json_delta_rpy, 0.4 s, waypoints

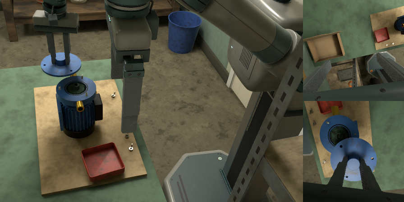R 744 -69 1090, -1 0 -100, 98 -20 -1, 34. L 621 452 1373, 0 0 -100, 0 -100 0, 128. Camera 698 886 1761, -21 -72 -66, -97 20 9

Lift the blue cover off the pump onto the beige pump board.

{"right": {"position": {"x": 48.5, "y": -82.4, "z": -67.9}, "rotation": {"roll": 0.0, "pitch": -0.4, "yaw": -0.1}, "grip": 0.00}, "left": {"position": {"x": -0.6, "y": -0.6, "z": 0.4}, "rotation": {"roll": 0.0, "pitch": -0.1, "yaw": 0.0}}}
